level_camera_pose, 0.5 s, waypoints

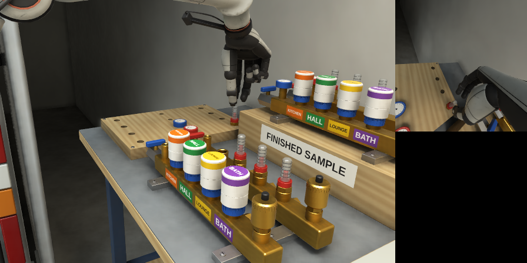R 111 231 921, 1 100 0, 42 0 91, 33, tips 21 40 177, 34 93 178, 9 94 178, -14 57 94, -30 55 84. Base. Camera 1202, 1 34 94, 100 -2 0
R528558480501600500542500591033t500500500i500500500m500500500r500500500l500500500 B500500500

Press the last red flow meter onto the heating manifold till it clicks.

R527572480500600500542500591033t501500500m500499499r500500499
